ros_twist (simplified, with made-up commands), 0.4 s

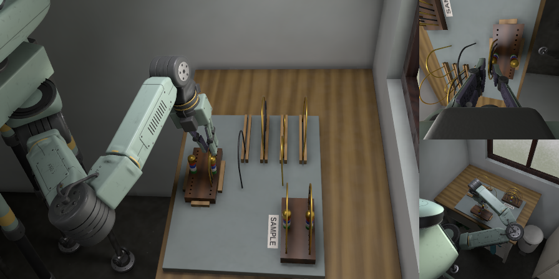R 575 170 148, 23 7 -97, -92 -31 -24, 14. Base. Camera 1046 -574 1126, -36 57 -74, 90 43 -10

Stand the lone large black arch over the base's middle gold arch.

twist: {linear: {x: 0.012, y: 0.019, z: 0.077}, angular: {x: 0.00, y: 0.00, z: 0.00}}
gripper: {position: 0.024}
cmd_vel: {linear: {x: 0.000, y: 0.000}, angular: {z: 0.000}}
